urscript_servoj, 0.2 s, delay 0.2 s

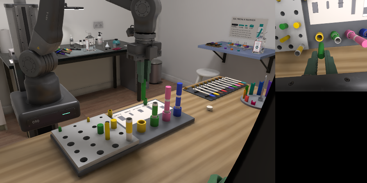R joints -36 31 78 0 71 33, 504 243 223, 0 0 -100, -6 100 0, 14. Torso joints 436. Camera 1061 -174 464, -75 53 -39, 57 82 1
servoj([-0.6299, 0.5385, 1.3637, -0.0014, 1.2417, 0.5685])
rq_move(222)
set_torso([0.436])

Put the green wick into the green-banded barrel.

servoj([-0.7149, 0.6139, 1.2959, 0.0037, 1.2300, 0.6514])
rq_move(227)
